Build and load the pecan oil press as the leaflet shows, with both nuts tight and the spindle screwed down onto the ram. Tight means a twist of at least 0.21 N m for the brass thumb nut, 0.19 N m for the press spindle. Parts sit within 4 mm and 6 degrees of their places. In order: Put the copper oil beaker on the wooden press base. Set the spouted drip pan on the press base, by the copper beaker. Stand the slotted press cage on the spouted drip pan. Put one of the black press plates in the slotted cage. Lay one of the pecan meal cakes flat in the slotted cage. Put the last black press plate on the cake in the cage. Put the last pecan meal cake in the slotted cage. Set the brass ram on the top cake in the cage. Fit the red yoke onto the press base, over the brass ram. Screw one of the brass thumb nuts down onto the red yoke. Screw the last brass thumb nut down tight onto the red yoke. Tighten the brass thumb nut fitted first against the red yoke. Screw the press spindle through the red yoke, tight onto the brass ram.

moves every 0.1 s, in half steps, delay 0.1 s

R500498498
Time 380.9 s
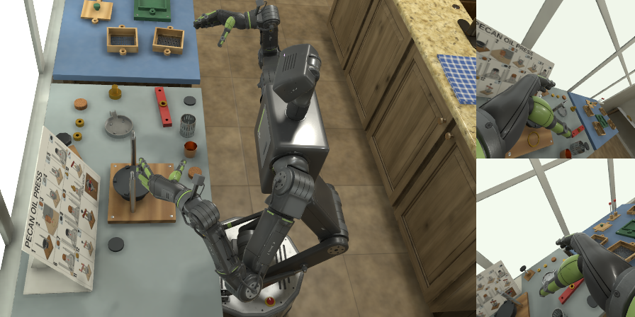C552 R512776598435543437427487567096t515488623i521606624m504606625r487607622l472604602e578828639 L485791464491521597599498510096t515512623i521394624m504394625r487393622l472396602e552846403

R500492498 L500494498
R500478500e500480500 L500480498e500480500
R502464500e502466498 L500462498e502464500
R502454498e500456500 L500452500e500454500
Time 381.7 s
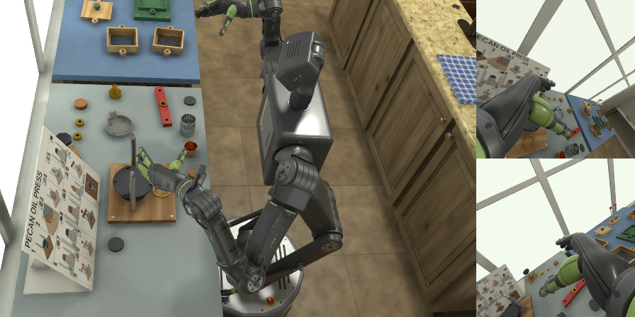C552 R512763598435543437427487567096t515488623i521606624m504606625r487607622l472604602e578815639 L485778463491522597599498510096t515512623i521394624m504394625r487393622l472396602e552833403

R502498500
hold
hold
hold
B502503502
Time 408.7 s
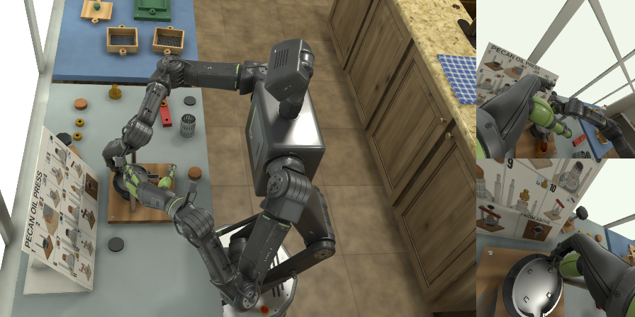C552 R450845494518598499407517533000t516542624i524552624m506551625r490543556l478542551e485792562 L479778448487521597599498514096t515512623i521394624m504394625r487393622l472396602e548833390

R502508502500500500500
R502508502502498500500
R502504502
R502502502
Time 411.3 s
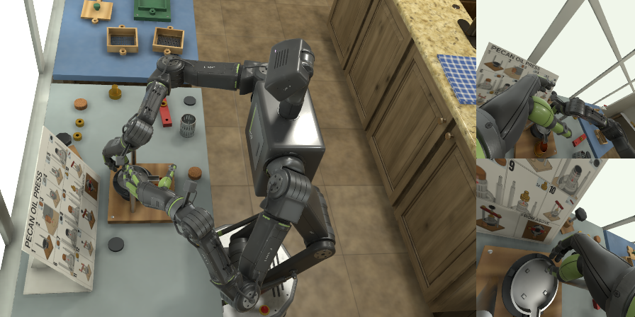C552 R450843495518598500407517532012t515533624i524560625m506561625r490540566l479540559e484791562 L479778448487521597599498514096t515512623i521394624m504394625r487393622l472396602e548833390

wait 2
Rt500499500i500503501m500499500
Rt500489502i499514503m499493494
Rt500473503i497529503m499482476
Rt500462500i494537499m500483460
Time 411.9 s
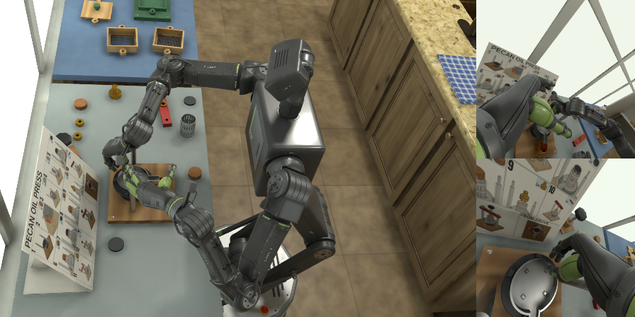C552 R450843495518598500407517532020t515527626i524569628m505555621r490540566l478539559e484791563 L479778448487521597599498514096t515512623i521394624m504394625r487393622l472396602e548833390

Rt500467496i495530495m501493461
Ri494516496m501500477
Ri496507498
Rm500501496
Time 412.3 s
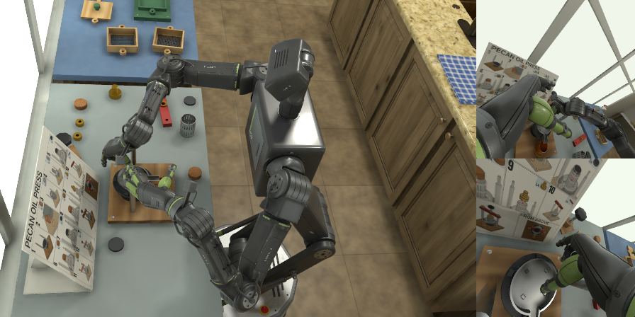C552 R450843495518598500407517532069t515490623i516605624m506543577r490540566l478539559e484791563 L479778448487521597599498514096t515512623i521394624m504394625r487393622l472396602e548833390

hold
R502490502500496502500t501509502i500490502
R502476502501490504500
R504456501501482506500t500508501
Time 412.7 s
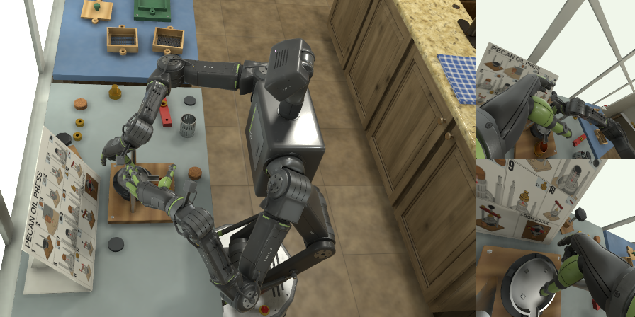C552 R450842495517599500406516530063t515493624i515600625m506544574r490540566l478539559e484790563 L479778448487521597599498514096t515512623i521394624m504394625r487393622l472396602e548833390

R504440501501472508500t500509501i500491501m500500499r500500499l500500499
R504430501502468510500t500501500i500499500m500499500r499500500l501500500
R504428501504466512500t500509501i500490501m500500499r500500499l501500499
R504426501504466512500t500498499i500504499m500500501r500500501l500500501e503458520
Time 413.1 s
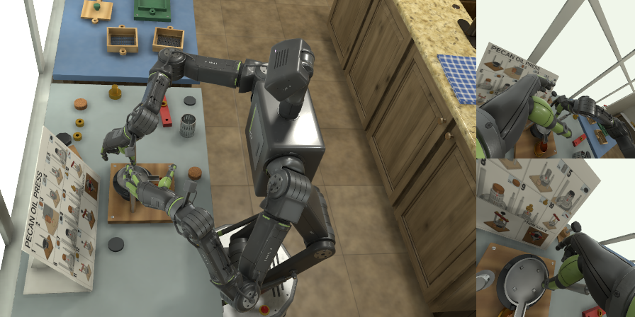C552 R450829495510599505401509510052t515500625i515592626m506543574r490540566l479539559e485783567 L479778448487521597599498514096t515512623i521394624m504394625r487393622l472396602e548833390

R504426501502466512500t500497499e505456521 Le498500500
R505430503502464512500
R509440507504464510500
R509438509504466512500
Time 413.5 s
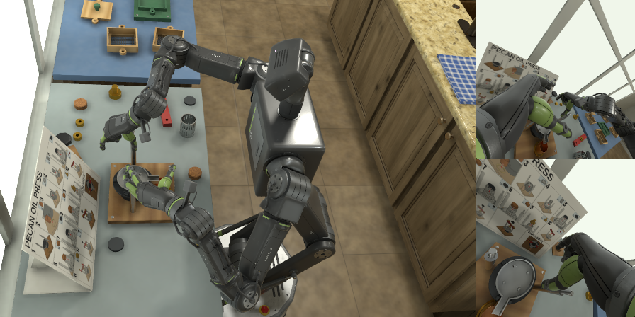C552 R451814495499600508401500483055t515499624i515595625m506544575r490540567l478539560e486775573 L479778448487521597599498514096t515512623i521394624m504394625r487393622l472396602e548833390

R512450514504466512500
R517460518502466512500
R520468523502466510500
R523476527504466510500
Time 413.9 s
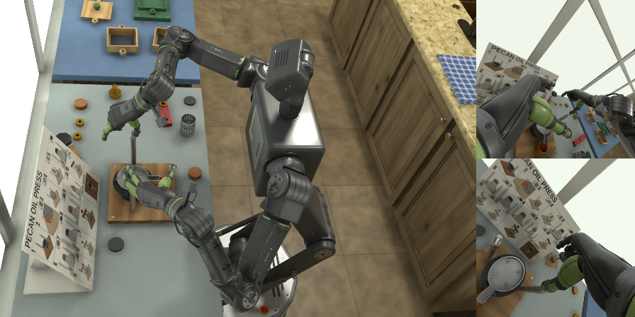C552 R453804498488599509409492458055t515499624i515595625m506544575r490540567l478539560e489772581 L479778448487521597599498514096t515512623i521394624m504394625r487393622l472396602e548833390

R525484530504466512500
R528494534504466512500
R530502538504466510500e531512564
R533510541504464510500e537516569
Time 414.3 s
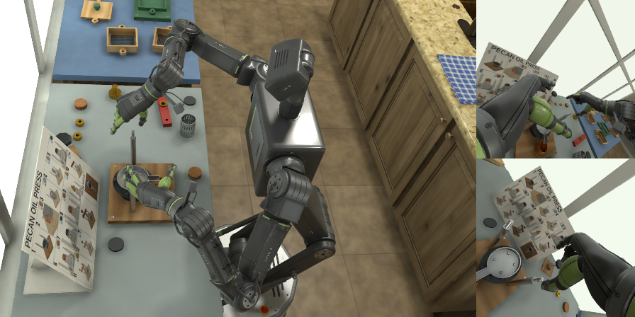C552 R458801504477597507424487436055t515499624i515595625m506544575r490540567l478539560e495774594 L479778448487521597599498514096t515512623i521394624m504394625r487393622l472396602e548833390

R536518547502464512500e546524574
R541524550502466510500
R541530552504466510500
R541532552504466512500
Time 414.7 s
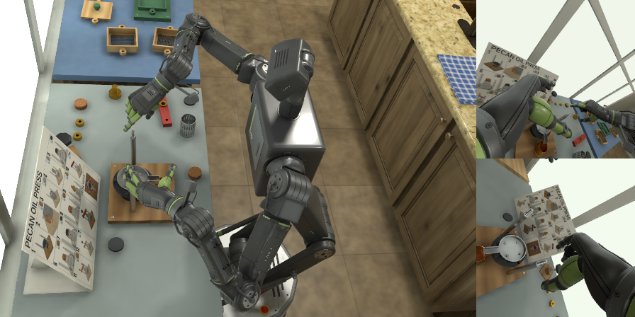C552 R465806514467594502445483418055t515499624i515595625m506544575r490540567l478539560e506780610 L479778448487521597599498514096t515512623i521394624m504394625r487393622l472396602e548833390

R541532552504466512500
R541532552504466510500
R541534552504464510500
R541534554504464512500
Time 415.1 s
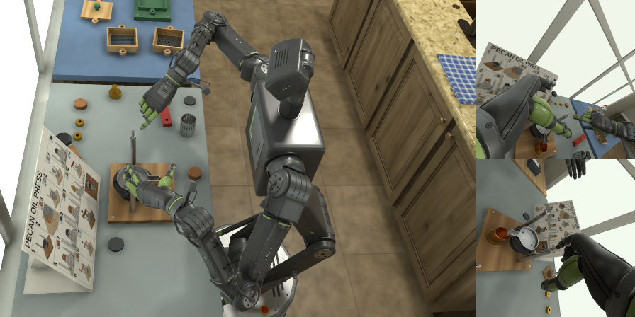C552 R473813526460591495470481406055t515499624i515595625m506544575r490540567l478539560e524784624 L479778448487521597599498514096t515512623i521394624m504394625r487393622l472396602e548833390

R541534554504464512500
R541534552504464510500
R541532552504466512500
R539532552504466512500
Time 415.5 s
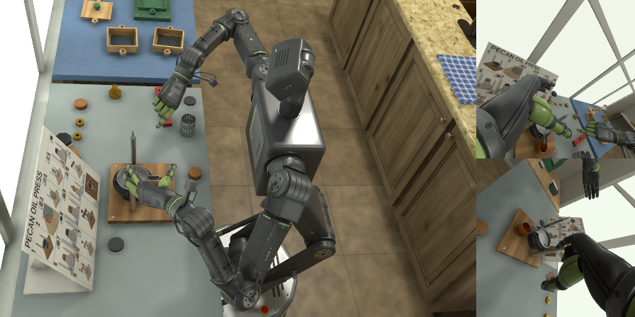C552 R482821537455588485497482402055t515499624i515595625m506544575r490540567l478539560e545784632 L479778448487521597599498514096t515512623i521394624m504394625r487393622l472396602e548833390

R541532552506464511500
R543536554506464511500
R546542561504464512500
R549544563504464512500
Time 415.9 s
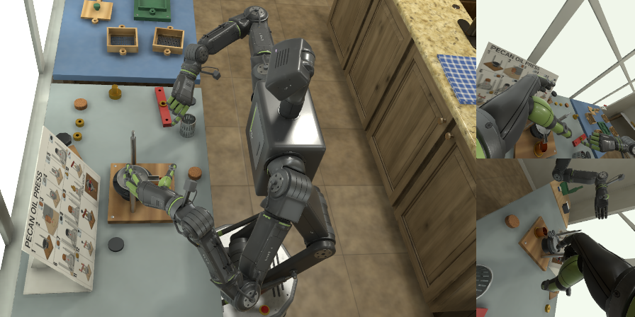C552 R491828549452584476524486404055t515499624i515595625m506544575r490540567l478539560e562781635 L479778448487521597599498514096t515512623i521394624m504394625r487393622l472396602e548833390

R544544558504464512500
R538542549504462512500
R531542540504462512500
R523540531504464512500
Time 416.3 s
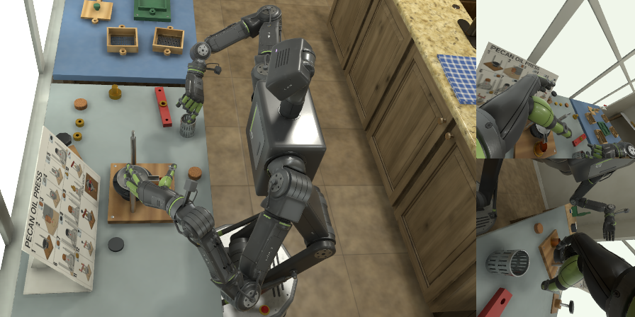C552 R500838561453581464550491414056t515499624i515595625m506544575r490540567l478539560e569780634 L479778448487521597599498514096t515512623i521394624m504394625r487393622l472396602e548833390

R516536522504466512500
R508532513506470509500
R503526506505478507500
R502516500503486504500
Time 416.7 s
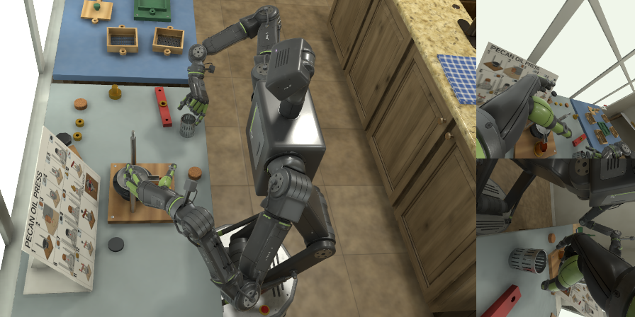C552 R503846565456578455569498428056t515499624i515595625m506544575r490540567l478539560e565781635 L479778448487521597599498514096t515512623i521394624m504394625r487393622l472396602e548833390

R502504500500494502500
hold
hold
hold
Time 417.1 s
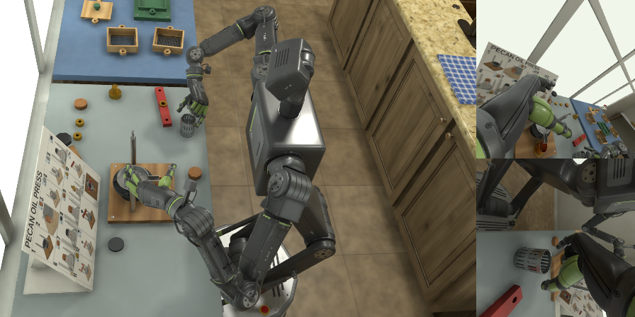C552 R503847565457578454572499431056t515499624i515595625m506544575r490540567l478539560e564781635 L479778448487521597599498514096t515512623i521394624m504394625r487393622l472396602e548833390

hold
R500498498
R499498496
hold
hold
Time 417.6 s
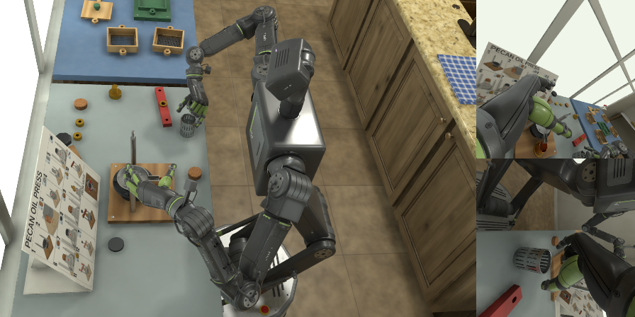C552 R502847565457578454572499431056t515499624i515595625m506544575r490540567l478539560e564781635 L479778448487521597599498514096t515512623i521394624m504394625r487393622l472396602e548833390

hold
R500518500t500505499i500494499
R498538500502500502500
R498544500t500505498i500493495
R500538500t500506493i500494492
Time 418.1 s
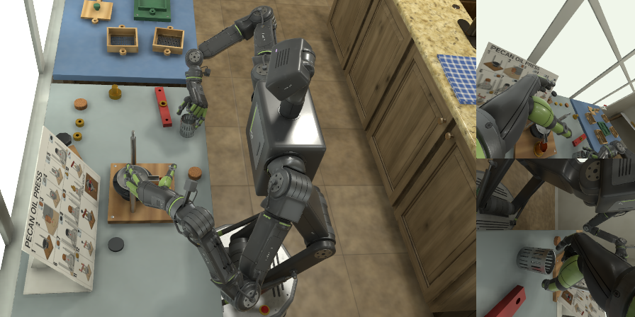C552 R502853565457578454572500431048t515503624i515589624m506544575r490540567l478539560e561782635 L479778448487521597599498514096t515512623i521394624m504394625r487393622l472396602e548833390

R500522502i500496492
R502506500t500503494i500496492
Rt500505491i500496493
R502500500t500506492i501495493
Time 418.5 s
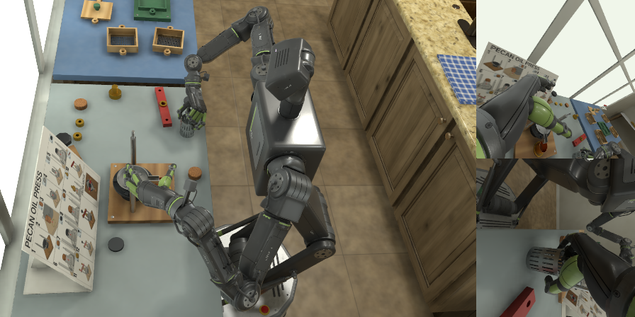C552 R502857565456578454572500431038t516509616i515582613m506543575r490540567l478539560e560783635 L479778448487521597599498514096t515512623i521394624m504394625r487393622l472396602e548833390

Rt500505493i499500500
Rt499503502i500496501m500500499r500500499l501500499
Rt499506503i501491500m500500497r500500497l501500497
Rt500510502i502487497
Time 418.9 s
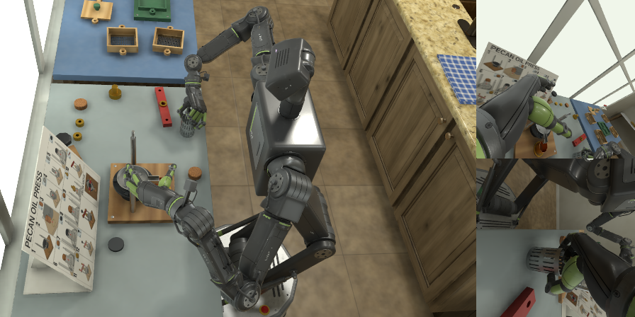C552 R502857565457578454572500431035t515512611i515580611m506544574r490540566l479539559e560783635 L479778448487521597599498514096t515512623i521394624m504394625r487393622l472396602e548833390

Rt501512500m500500497r500500497l501500497
R502498498t501513498i501490497m500500497r500500497l501500497
R502488498t502513497m500500497r500500497
R501476494m500500497r500500497l500500498
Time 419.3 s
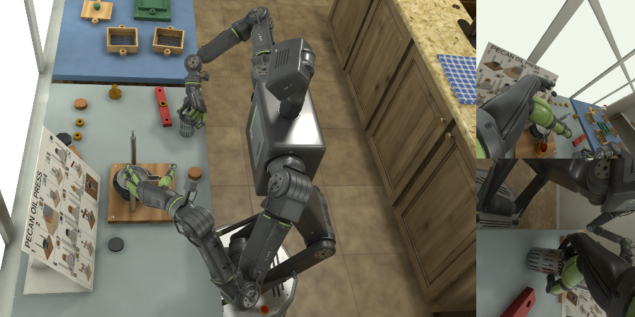C552 R502857565457578455572500431034t515512613i515578611m506544570r490540562l479539555e560783635 L479778448487521597599498514096t515512623i521394624m504394625r487393622l472396602e548833390

R496462472500510500500m500500497r500500497l500500498
R491456447500520500500
R486456423500520500500t499512498m500500497r500501498l500501498
R481460408500516500500
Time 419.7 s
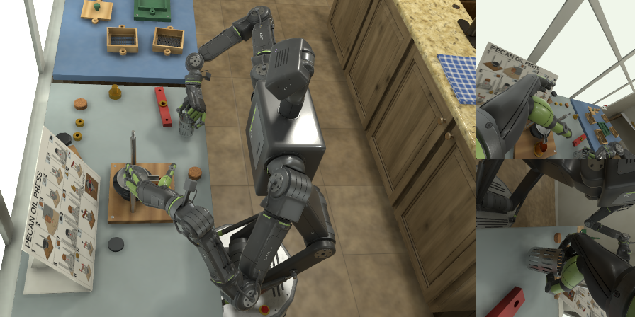C552 R500850557453578459566500425034t517513612i515579611m506544567r490540559l479539553e559783634 L479778449487521597599498514096t515512623i521394624m504394625r487393622l472396602e548833390

R478462402500514500500m500500497r500501498
R478464400500514500500
R478466400498516500500m500501498r499501499l500501499e410520480
R478466400498518500500e400514470
